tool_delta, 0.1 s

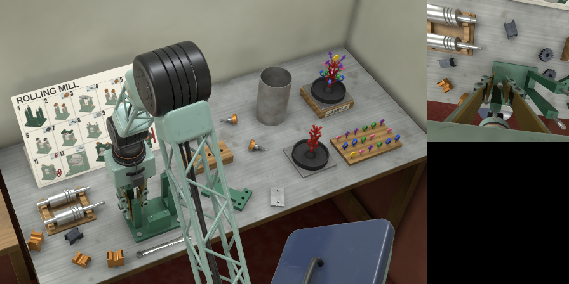R -167 1541 1120, 0 100 -1, 89 0 45, 28. Base. Camera 1611, 3 74 67, 100 -4 0

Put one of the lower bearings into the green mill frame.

R500500501500500500510 B500500500
